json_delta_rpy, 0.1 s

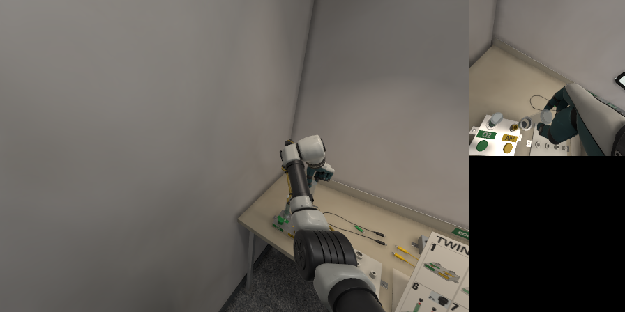R 687 -232 274, -1 1 -100, 67 -74 -2, 13, tips 15 27 124, 15 65 125, 7 45 63, -10 43 56, -22 42 51. Base. Camera 84 10 719, 86 12 -49, 14 -99 0

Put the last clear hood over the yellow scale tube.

{"arm": {"position": {"x": -0.6, "y": 0.5, "z": -6.5}, "grip": 0.00}}
